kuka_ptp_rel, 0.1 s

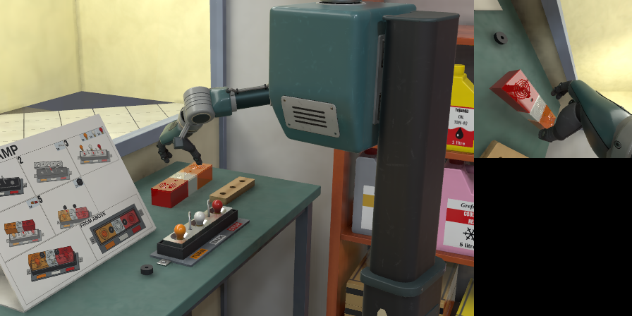R joints 56 40 -74 88 18 -68 33, 647 -223 104, 13 -52 -84, 97 25 -1, 78, tips 15 0 125, 24 93 125, 6 93 125, -10 40 66, -21 39 60. Torso joints 778. Base. Camera -527 954 636, 61 -73 -30, -77 -64 0

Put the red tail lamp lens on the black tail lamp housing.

PTP_REL {A1 -0.26, A2 -0.40, A3 0.03, A4 -2.34, A5 0.11, A6 2.07, A7 -0.78}
